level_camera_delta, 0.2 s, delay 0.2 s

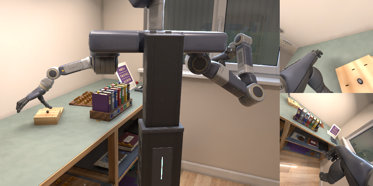R 435 300 1459, -2 99 14, -72 -11 68, 50, tips 15 14 124, 21 79 125, 4 79 125, -13 80 122, -27 82 109. L -564 496 1343, 0 100 -1, 96 0 29, 96, tips 15 35 108, 21 -128 108, 4 -124 111, -13 -124 108, -32 -116 93. Base. Camera 590, 0 28 96, 100 -2 0

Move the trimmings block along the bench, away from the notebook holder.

R500500500500500500501t500500500i500501500m500500500r500500500l500500500 L500500500t501501498i500498499m500494497r501494496l502491490 B501504483
